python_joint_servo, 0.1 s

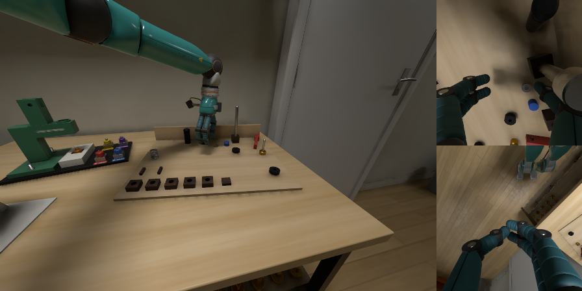R joints 98 91 -54 126 118 -102 -28, 332 -272 336, 0 1 -100, 0 100 1, 0, tips 0 -7 145, 12 3 146, -12 3 146. L joints 81 60 -78 61 -85 80 37, 553 384 54, -10 1 -99, 93 34 -9, 73, tips 0 51 146, 12 -39 142, -12 -38 140. Torso joints 467. Base. Head 37 26. Camera 181 55 267, 72 54 -44, 60 -80 0
right.servo_j([1.711, 1.596, -0.937, 2.193, 2.065, -1.774, -0.487])
right.gripper.move(0.000)
right.move_thumb(0.000, -0.007, 0.145)
right.move_index(0.012, 0.003, 0.146)
right.move_middle(-0.012, 0.003, 0.146)
left.servo_j([1.408, 1.055, -1.364, 1.070, -1.480, 1.403, 0.653])
left.gripper.move(0.073)
left.move_thumb(0.000, 0.051, 0.146)
left.move_index(0.012, -0.039, 0.142)
left.move_middle(-0.012, -0.038, 0.140)
torso.move(0.467)
base.move(0.000, 0.000, 0.000)
head.move(0.644, 0.454)

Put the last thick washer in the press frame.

right.move_thumb(0.000, -0.006, 0.145)
right.move_index(0.012, 0.002, 0.146)
right.move_middle(-0.012, 0.002, 0.146)
left.servo_j([1.408, 1.019, -1.359, 1.013, -1.494, 1.361, 0.791])
left.gripper.move(0.055)
left.move_thumb(0.000, 0.042, 0.142)
left.move_index(0.012, -0.029, 0.130)
left.move_middle(-0.012, -0.027, 0.131)
